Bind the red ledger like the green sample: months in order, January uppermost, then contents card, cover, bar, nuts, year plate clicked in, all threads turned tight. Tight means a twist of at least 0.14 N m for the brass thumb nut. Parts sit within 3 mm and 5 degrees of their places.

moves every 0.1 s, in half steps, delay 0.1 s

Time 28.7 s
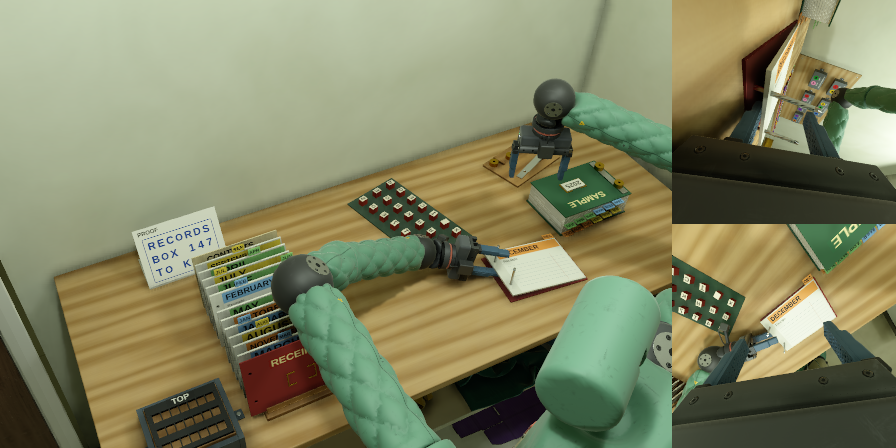C544 R619784583500600500600500491102e731768541 L604834560598519499519402507056e484757473

L439484474503500499500e468486478
L435474468506500501500
L433458463512500503500
L430444461516500504500
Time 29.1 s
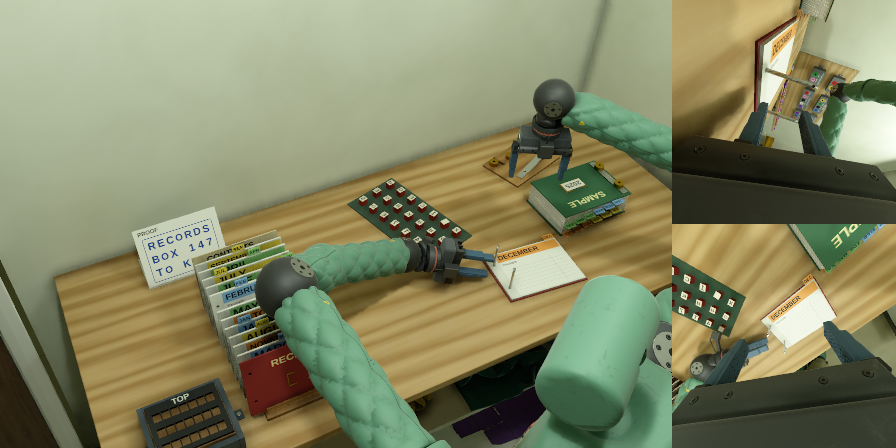C544 R619784583500600500600500491102e731768541 L592831554598519500519402504021e474751465

L423436456517502505500e450448448
L418436452519502506500e451444442
L417440450521502507500e449450437
L417444450521502507500e447458432
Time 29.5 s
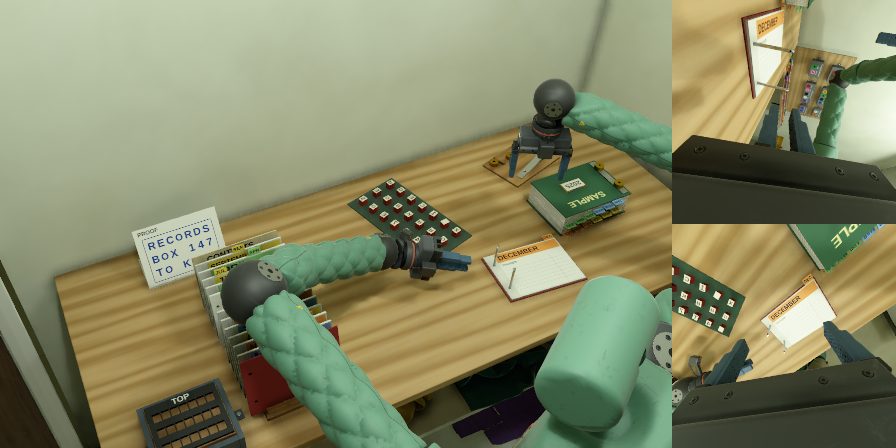C544 R619784583500600500600500491102e731768541 L575818545597523503523403491016e461738450

L413444448522502505500e451460431
L411444449522502505500
L415448451521502507500
L413450448521502507500e455472422
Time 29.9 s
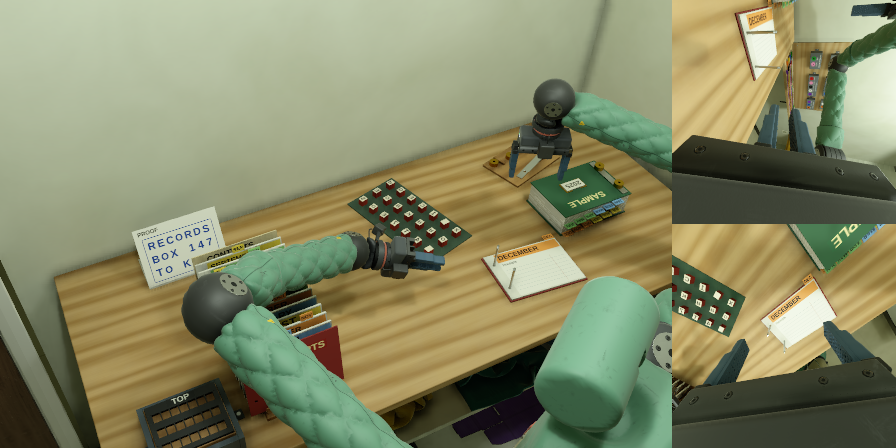C544 R619784583500600500600500491102e731768541 L557807535596526506527407476016e449729432

L412452447521502507500e459472422
L412454447522502505500e462478421
L410456446524502506500e464482417
L410458446521502507500e465486418
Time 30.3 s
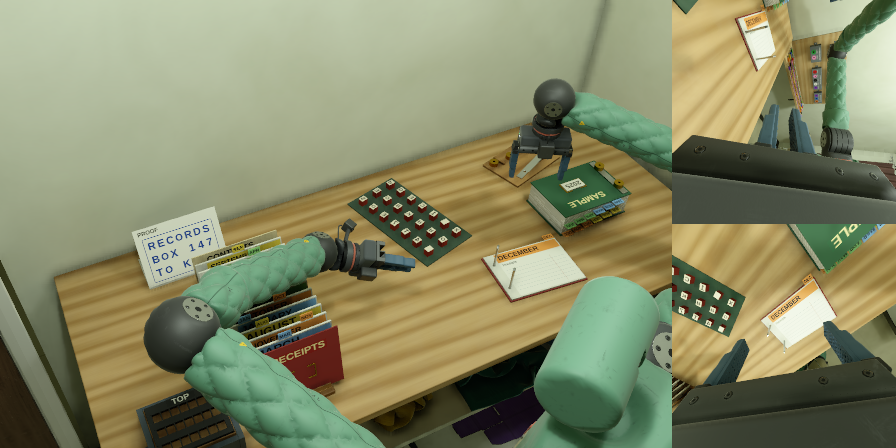C544 R619784583500600500600500491102e731768541 L538798524595530510531413461016e440722413

L410458446521502507500e468490417
L408460446523502508500e471492416
L410466446524502506500e472500418
L407464447524500506500e474504417
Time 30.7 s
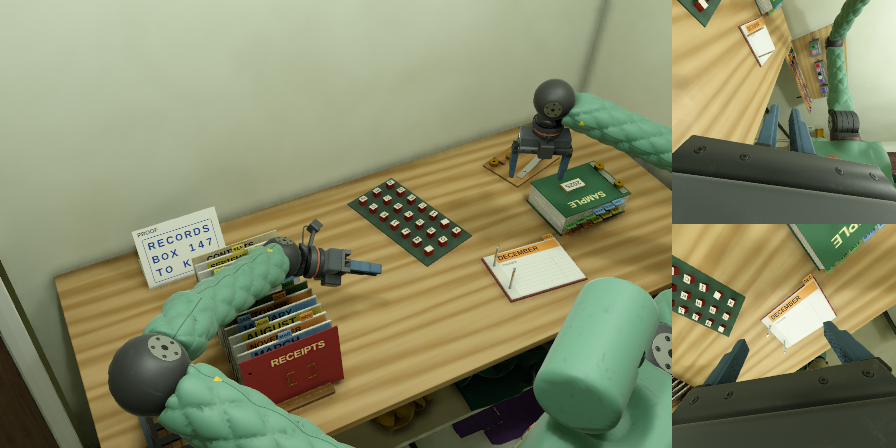C544 R619784583500600500600500491102e731768540 L519790513593533514535423447016e433719392

L405468447523500508500e476510418
L408470446521502507500
L404472444524502506500e469544415
L404480444524502506500e471552416
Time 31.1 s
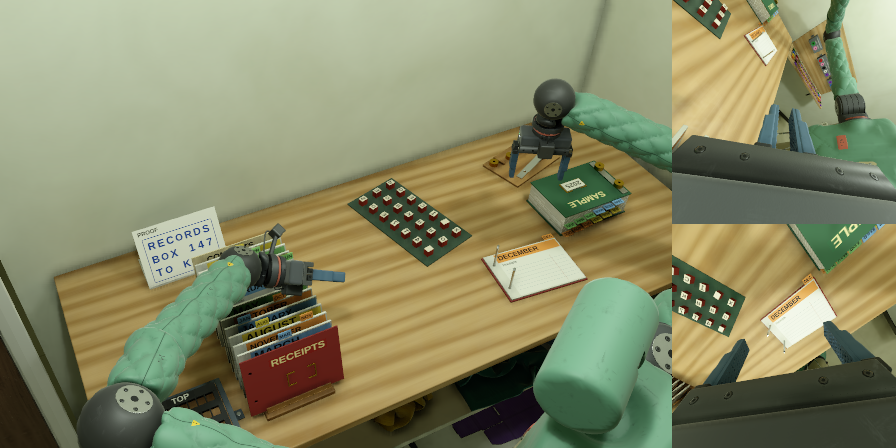C544 R619784583500600500600500491102e731768540 L499783502592534519538434435016e427723371

L401484442523502508500e478544419
L402486443525502508500e486534427
L406494445523502508500e489532434
L402502443524502506500e490536437
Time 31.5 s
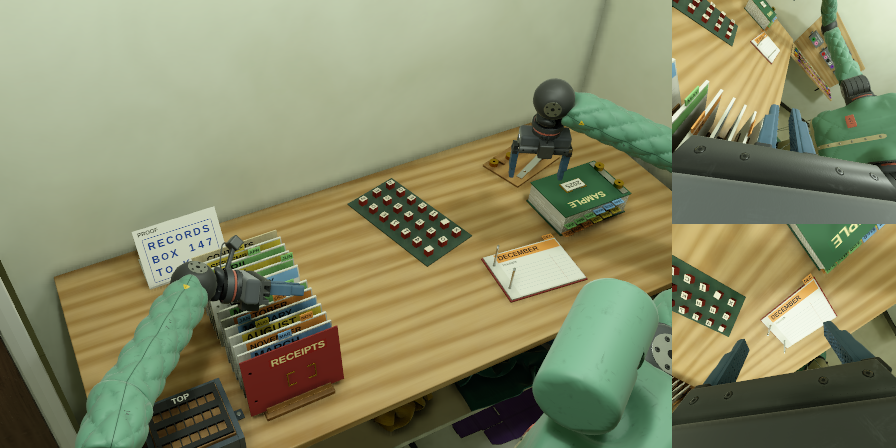C544 R619784583500600500600500491102e731768540 L478781491590535525540449424016e424731352

L402510443524502506500e491540444
L404524444524500506500e492544447
L412538447521500507500e493548456
L417552450521502507500e492550468
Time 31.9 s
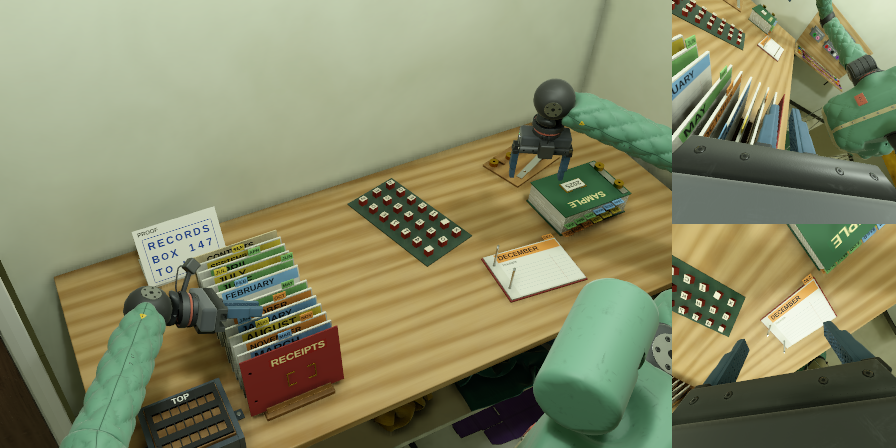C544 R619784583500600500600500491102e731768540 L458785480589534530542465416016e422739338

L432570460517502505500e492548479
L444584468514500504500e491550492
L461596475509500504500e491544507
L473594482507500503500e490544513
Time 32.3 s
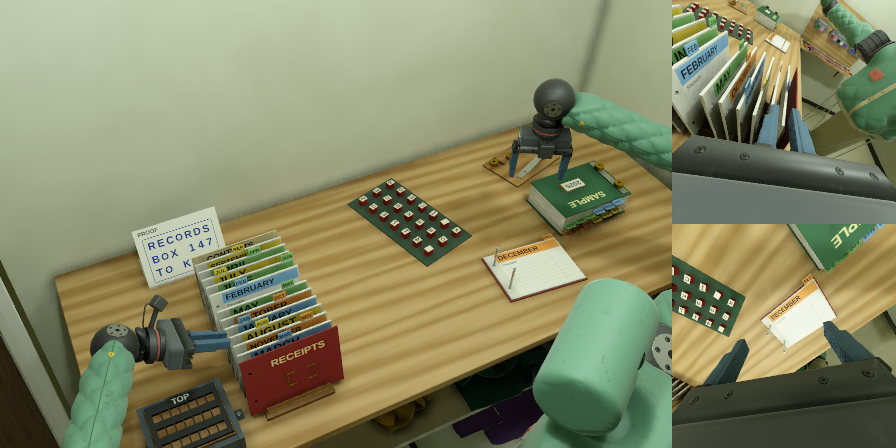C544 R619784583500600500600500491102e731768540 L444800472588533534543476413016e421749334

L485576489e491534522
L491552492502500501500e493522521
L498526495
hold
